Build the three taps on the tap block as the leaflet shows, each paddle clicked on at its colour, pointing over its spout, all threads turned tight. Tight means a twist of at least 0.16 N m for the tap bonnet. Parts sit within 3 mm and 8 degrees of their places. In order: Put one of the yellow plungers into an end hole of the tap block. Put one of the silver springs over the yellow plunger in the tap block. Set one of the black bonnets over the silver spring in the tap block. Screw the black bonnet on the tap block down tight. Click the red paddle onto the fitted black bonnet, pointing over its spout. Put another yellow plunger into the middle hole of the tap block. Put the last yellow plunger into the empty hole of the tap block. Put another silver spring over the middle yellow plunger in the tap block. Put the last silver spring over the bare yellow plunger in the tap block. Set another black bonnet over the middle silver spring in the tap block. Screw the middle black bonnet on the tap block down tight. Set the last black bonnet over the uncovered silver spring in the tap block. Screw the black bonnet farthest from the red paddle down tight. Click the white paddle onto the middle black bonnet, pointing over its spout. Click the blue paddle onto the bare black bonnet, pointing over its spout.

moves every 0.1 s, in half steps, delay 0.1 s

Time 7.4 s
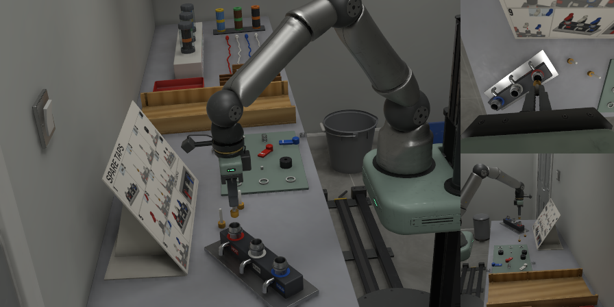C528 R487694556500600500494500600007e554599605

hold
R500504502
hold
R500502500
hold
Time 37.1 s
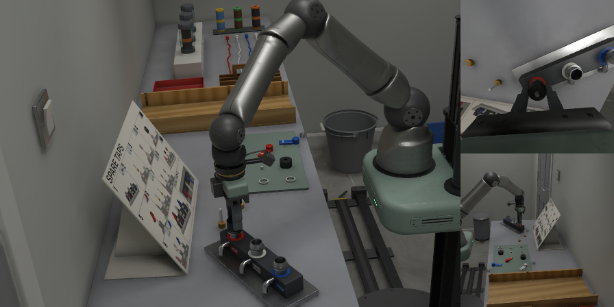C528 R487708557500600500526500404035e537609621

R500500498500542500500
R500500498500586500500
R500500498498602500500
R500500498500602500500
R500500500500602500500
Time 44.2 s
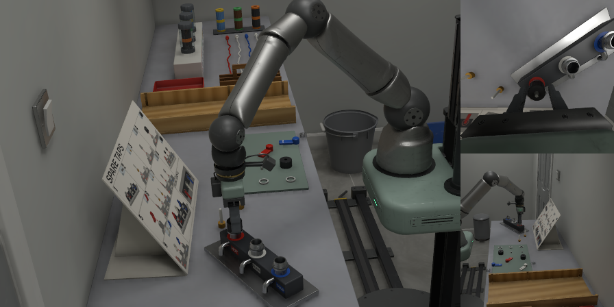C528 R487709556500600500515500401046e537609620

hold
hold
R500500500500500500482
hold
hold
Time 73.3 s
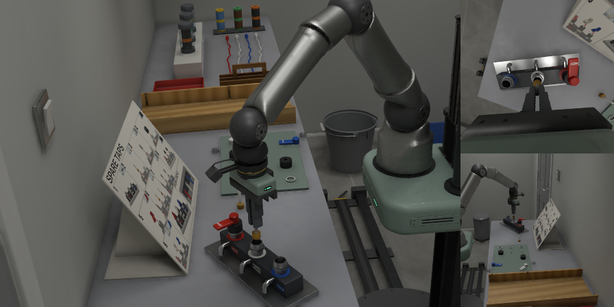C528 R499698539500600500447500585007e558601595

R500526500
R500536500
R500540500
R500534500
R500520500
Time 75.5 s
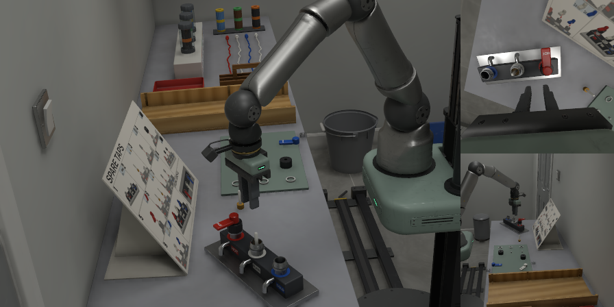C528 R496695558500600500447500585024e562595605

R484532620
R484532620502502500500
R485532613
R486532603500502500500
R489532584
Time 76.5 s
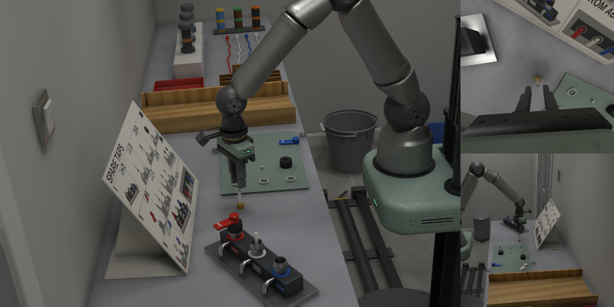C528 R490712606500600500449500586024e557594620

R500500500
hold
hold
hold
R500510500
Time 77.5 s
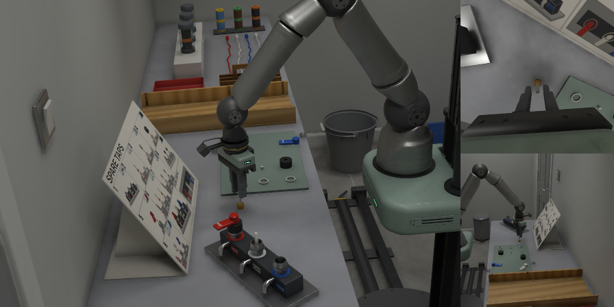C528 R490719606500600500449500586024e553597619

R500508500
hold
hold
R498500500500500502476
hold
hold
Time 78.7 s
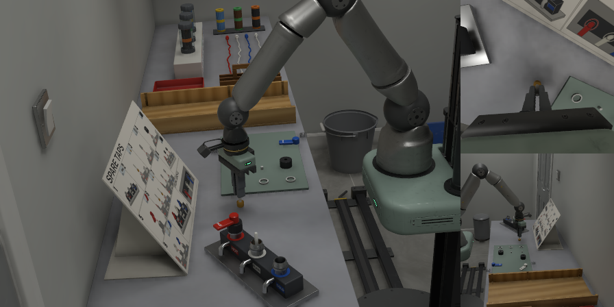C528 R490718606499600500450500586007e553597619

R518454417
R527460392
R529468384
R529472382
R529472382
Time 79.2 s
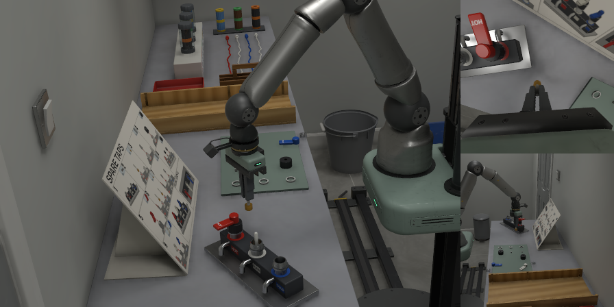C528 R496707580499600500449499586007e561593612

R529472382
R529472382
R527472382
R527474382
R528476386
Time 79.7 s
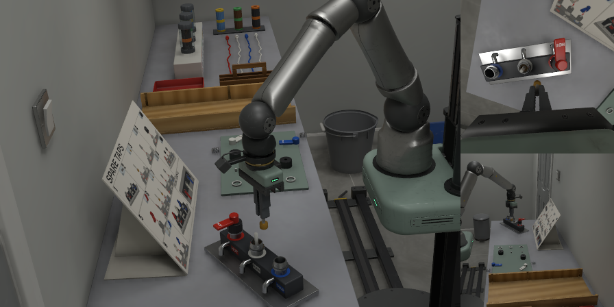C528 R504699547500600500450499586007e564596601

R525478395
R521486412
R517496431
R510508457
R504514481
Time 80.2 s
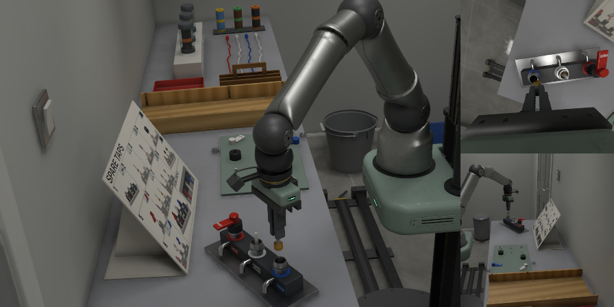C528 R510695522500600500449499586007e563602588

R501512496
R500508500
hold
hold
hold
R500514500
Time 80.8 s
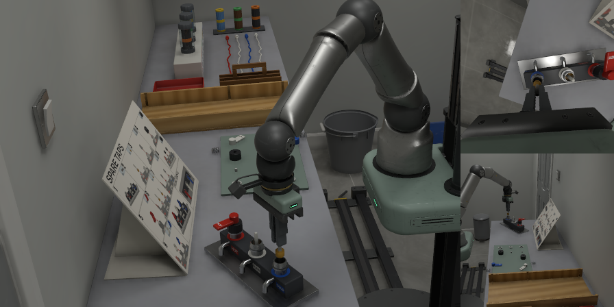C528 R511698521499600500450500586007e562603586

R500526500
R500536500
R500540500
R500534500
R500520500
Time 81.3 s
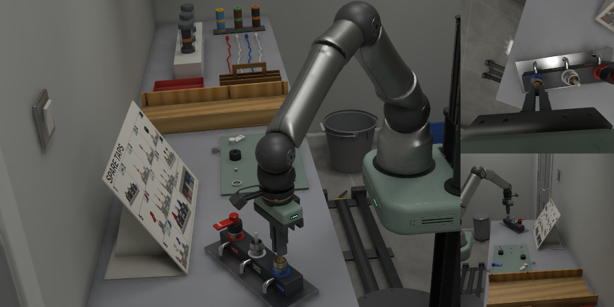C528 R510705521499600500449500586007e560605584

R500508500
hold
hold
hold
R500500500500500500513
hold
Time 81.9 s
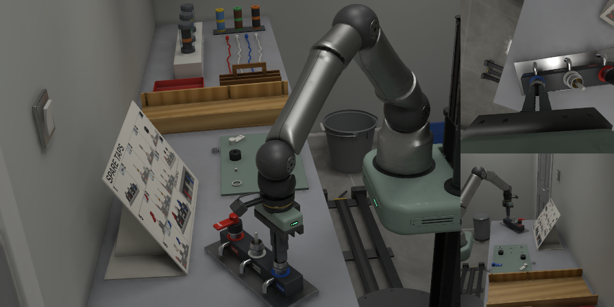C528 R510708521499600500449500586007e560606584

hold
hold
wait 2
R500482500
R499462504500500500510
R495438524500502498500
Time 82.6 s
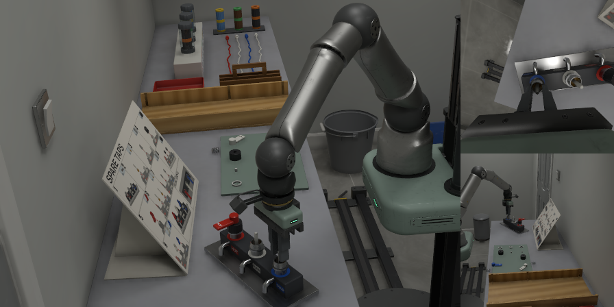C528 R510705521499600500449500586022e560606584

R488424549501502496500
R480446582506506491500
R477482605509508486500
R473508616509510484500
R474514620507510484500
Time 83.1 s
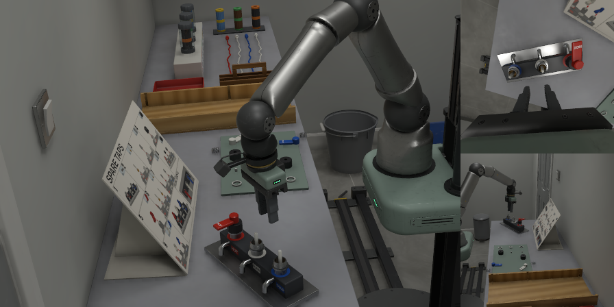C528 R506693541508600504454500589030e562599595

R473518618507508484500
R473520618507508486500
R473520616507508486500
R475518615507508484500
R473518618507510484500
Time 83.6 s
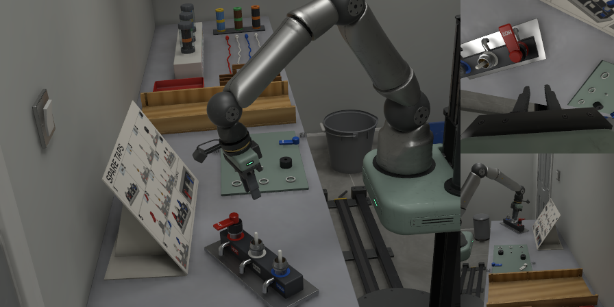C528 R498698574522597509462500592030e556598605

R473518616507510486500e470512523
R473516616505508487500
R474516613505508485500
R473518618505508485500
R473518616505508485500
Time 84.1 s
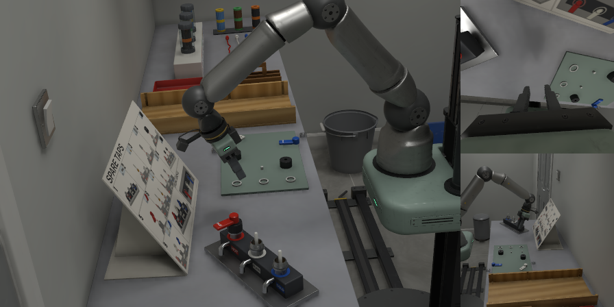C528 R491703607537592511470501595030e547602614

R473518616505508485500
R472518614505508487500
R474518613505508487500
R475516615505510485500
R473518616505510485500
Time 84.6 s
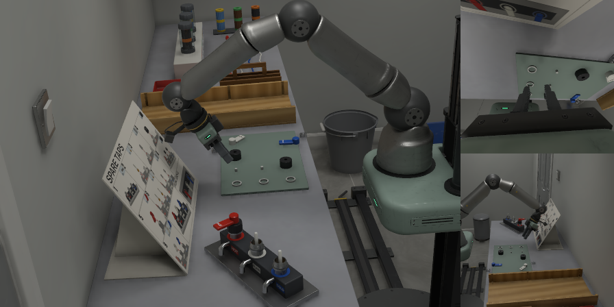C528 R483708639551585511478500598030e533612624

R473518616503508485500
R472516614503508485500
R474516613503508485500
R477518605503508485500
R479520596503508485500
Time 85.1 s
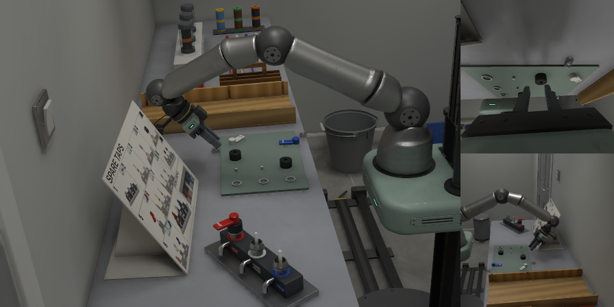C528 R476712671564576509487500599030e519631640

R481522577502506487500
R485522558500504492500
R491520535
R497520515
R499512504
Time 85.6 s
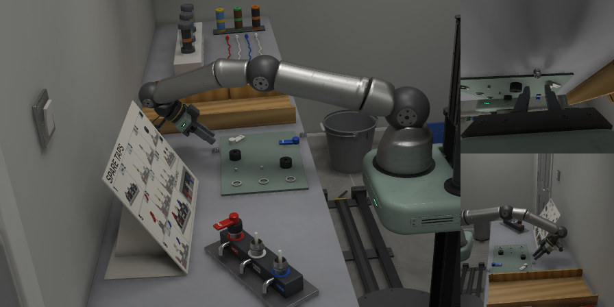C528 R472718688571571506491500600030e512654653

hold
hold
R500500498
hold
hold
R504510501500492500500
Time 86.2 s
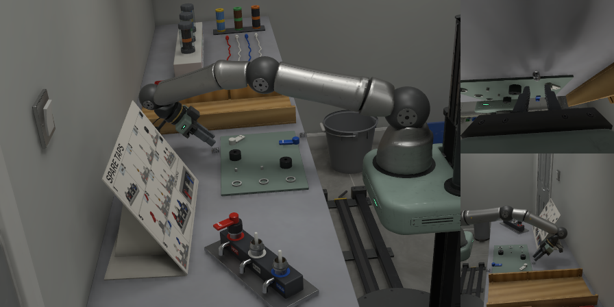C528 R471719688571571506491500600030e512656653

R508520500500486500500
R508526498500490500500
R504530499
R502526500
R500516500
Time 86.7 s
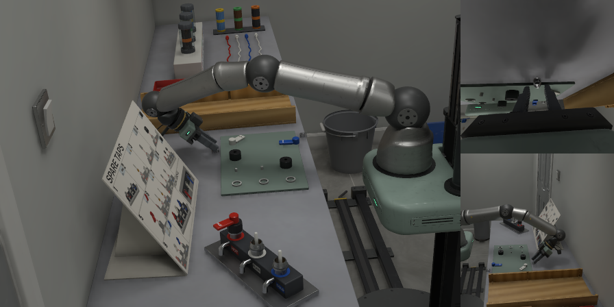C528 R473725688570571511484500599030e512654651

R500506500
hold
R500500500500500500480
hold
hold
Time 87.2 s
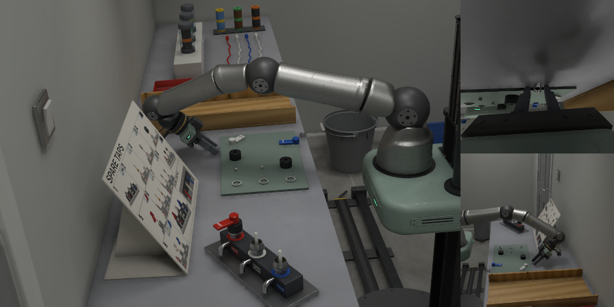C528 R473727688570571511484500599016e512655651

hold
R500500500500500500493
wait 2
R502484498
R502466491500498502500
R506460468498496511500
R510464439496496519500
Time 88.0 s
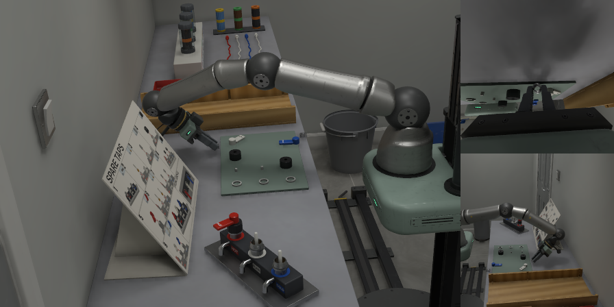C528 R473722686569572512483500599016e513652650

R516472411495494527500
R519480392494492532500
R519482384493492534500e567388437
R521484383491492535500
R521484383489492535500
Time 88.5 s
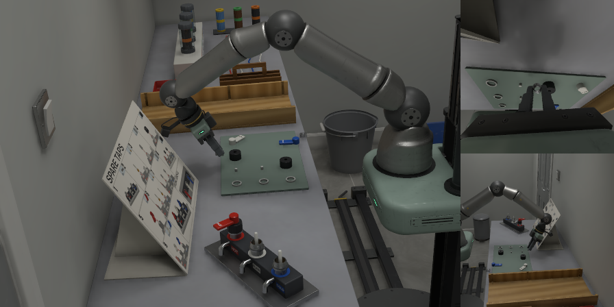C528 R478716659544589512476499597016e526621636

R521482381489492535500
R520480379489490535500
R519480382489490535500
R519482384488492533500
R520480379488492533500
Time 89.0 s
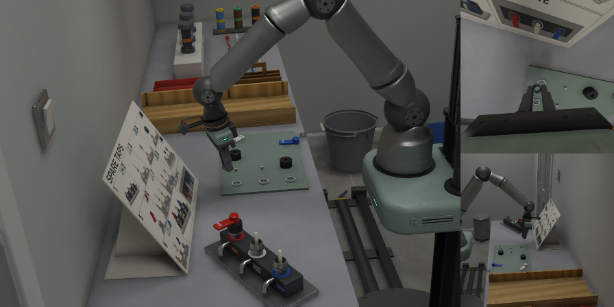C528 R484711626511599504468500595016e548599625

R520478379486492533500
R518478380486490533500
R518478380486490533500
R520478379484492534500
R522478379484492532500
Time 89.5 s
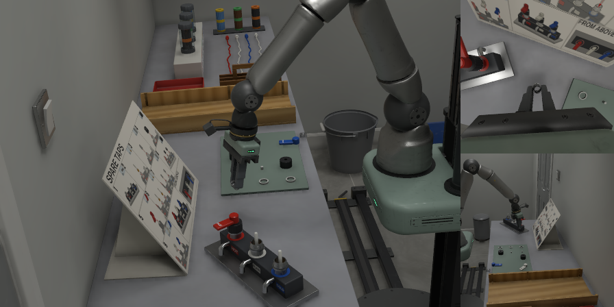C528 R489705592479597491460499592016e566590619

R521478381484490532500
R519478392486490529500
R517478403487492525500
R515482413486494523500
R512486428488494521500
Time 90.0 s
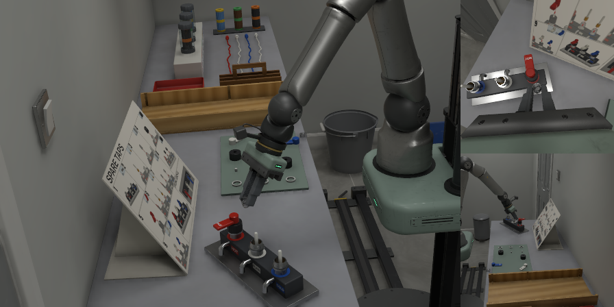C528 R495699562454586476453500588016e577587613

R512488438490496518500
R511490443491496516500
R512490438491494516500
R512490438491494516500
R509496453494496511500
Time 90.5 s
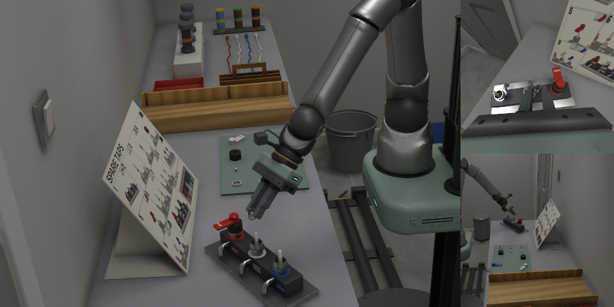C528 R498696544442574465449500586016e586589600

R505504474497500505500
R502510489498500502500
R501510496
hold
R500504500
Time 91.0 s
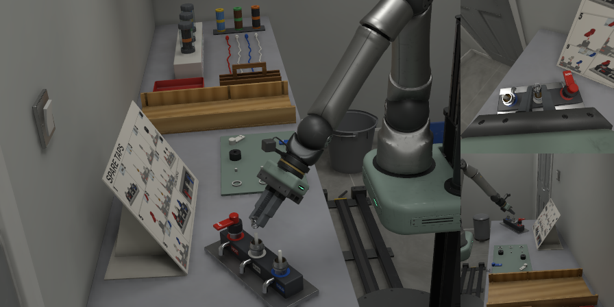C528 R499697539440571463448500585016e590591592

hold
hold
hold
R500512500
R500526500
R500536500
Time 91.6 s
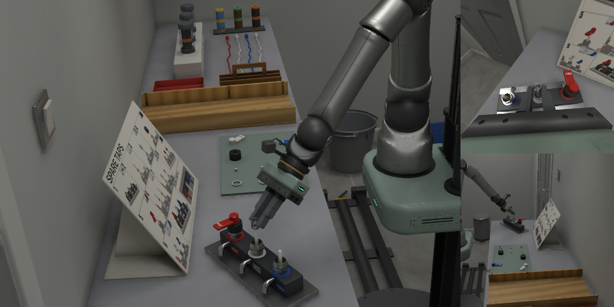C528 R499698539440571463448500585016e590592591

R500538502
R500530500
R500520500
hold
hold
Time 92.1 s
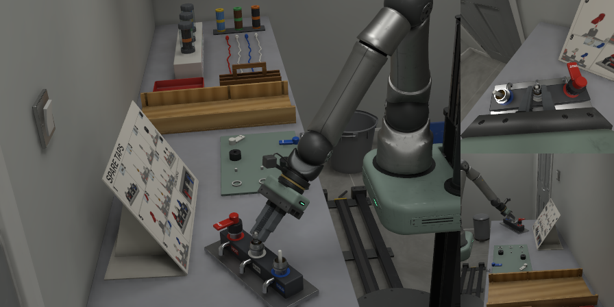C528 R499707539440571463448500585016e587596584

hold
R500500500500500500512
hold
hold
hold
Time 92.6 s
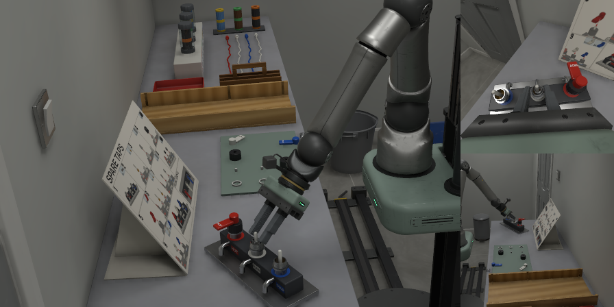C528 R499707539440571463448500585028e587596584

hold
hold
R509486506
R516472517502502498503
R523472542504504491500
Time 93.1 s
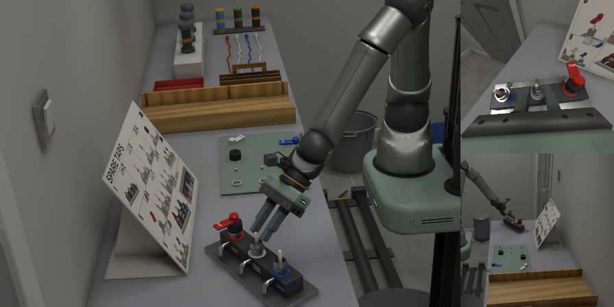C528 R500705540440571464448500585028e588595585

R524484569509506486500
R525498591512508479500
R522508600513508475500
R519510604513510475500
R523512603513510475500e492486569
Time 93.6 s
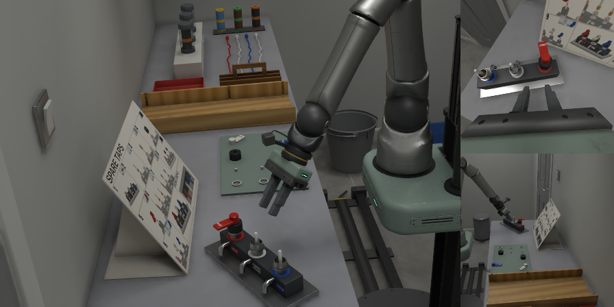C528 R507703562451584475454500589031e587587606

R526514605513510473500e501490555
R527514613512510471500
R529514621514510469500
R529514623514512469500
R527514623512512469500
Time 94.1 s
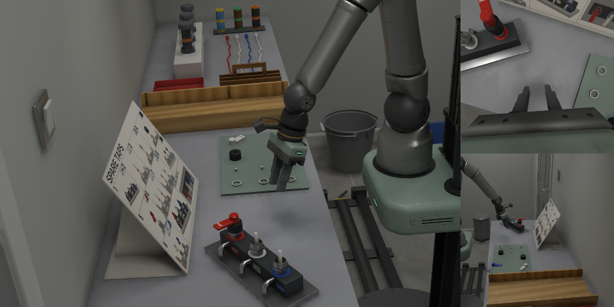C528 R514707594474596490463500593031e587584621

R528514625512512467500
R528514625512512467500
R530512625512512467500
R530510625512510467500
R528512625512510467500
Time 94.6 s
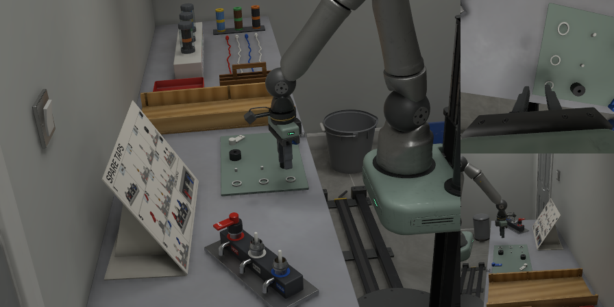C528 R523710628505600500473501596031e583585625

R528512625512512467500
R528510625509512465500e424524499
R530508625509512465500e417532503
R529508623509512465500e413538512
R529508623507510466500e409546523
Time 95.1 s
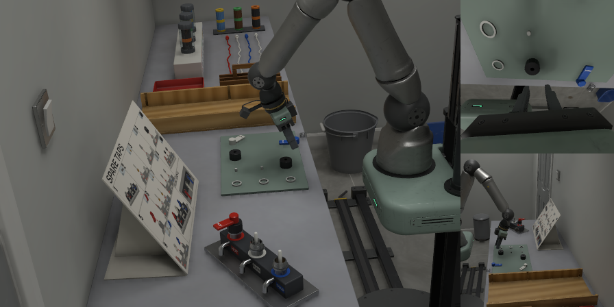C528 R531712662536593505485501599031e564590626

R527508623505510466500e408554531
R528508617505510466500
R526508607505510466500
R523510591504510471500
R519512574502506479500
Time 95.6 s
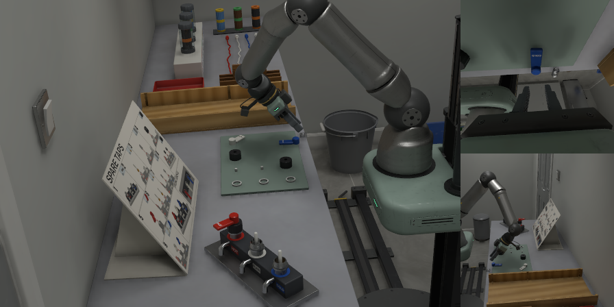C528 R539715693565576503495501600031e540606636

R513516554502504487500
R506518529
R500518512
R500510502
R500504500
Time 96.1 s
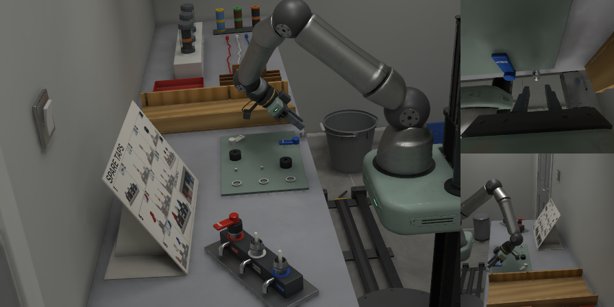C528 R541719704571571501498500600031e531616644

hold
hold
R500504500500500508500
R498508498500500518500
R498510498500500531500
R496514499499500537500
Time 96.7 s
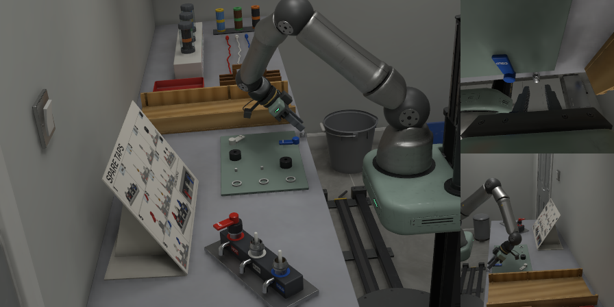C528 R541720703566575501498500600031e533613645

R498522500499500527500
R500530500
R500528500500500502500
R502518500500500502478
R500508500
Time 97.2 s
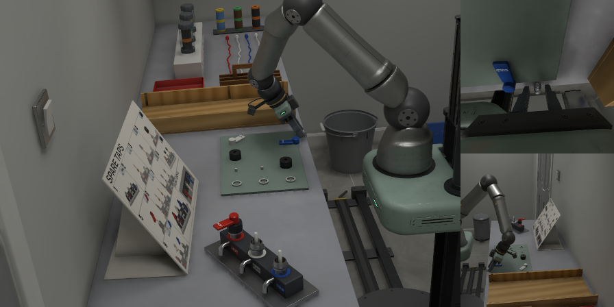C528 R540726703551586501498500600031e538609647

hold
hold
R500500500
R500500500500500500493
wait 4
R500482498
R499464494
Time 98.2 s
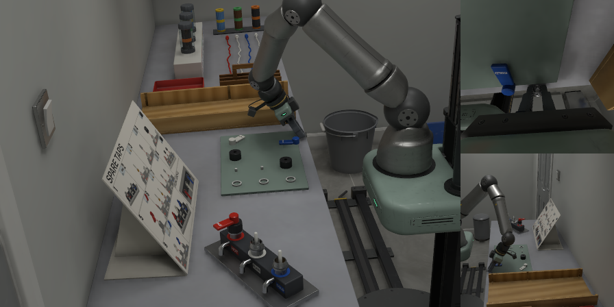C528 R541727703550587501498500600016e538610648

R492458473499496506500
R484460444499492515500
R477468417499488523500
R471480398497486527500e575444450
R467488388496486529500e580450453
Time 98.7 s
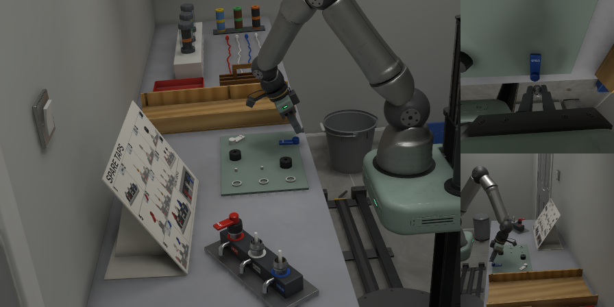C528 R536717689538593504491500600016e551598640

R466488383494486532500
R467486380494484530500
R466486376494484530500
R466486372492484530500
R468484372490484531500
